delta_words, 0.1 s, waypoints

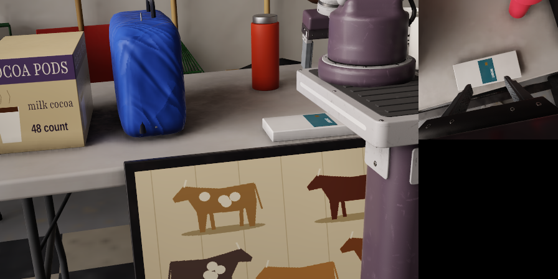R 238 301 1169, -2 98 22, 99 -1 14, 77. Camera 438, -2 35 94, 100 4 0

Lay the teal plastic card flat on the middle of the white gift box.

R up 12 near 2 tipaway 0
